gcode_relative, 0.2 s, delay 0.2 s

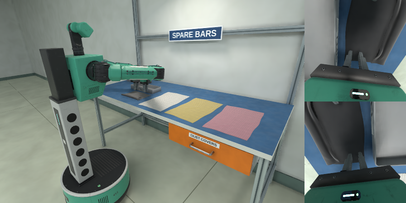R 606 -75 844, -14 1 -99, 99 -3 -14, 20. L 609 68 841, -15 0 -99, -99 2 15, 20. Base. Camera -477 -1220 1332, 67 65 -36, 68 -73 -5

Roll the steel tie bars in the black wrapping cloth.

T1 G91 G1 X6.6 Y0.3 Z-4.5 A0.0 B-2.3 C0.0 S20.2
T2 G91 G1 X7.3 Y-0.2 Z-5.6 A0.0 B-2.2 C0.0 S20.2
